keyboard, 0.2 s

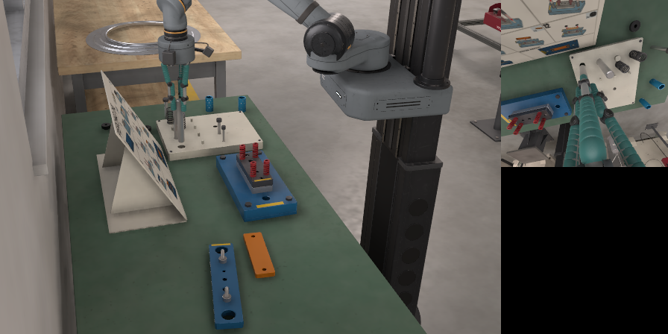R -200 720 1667, 0 100 0, -73 0 69, 19. Base. Camera 879, 0 48 88, 100 -1 0

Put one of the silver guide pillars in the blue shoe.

> d12 r36 s15 e1 x6
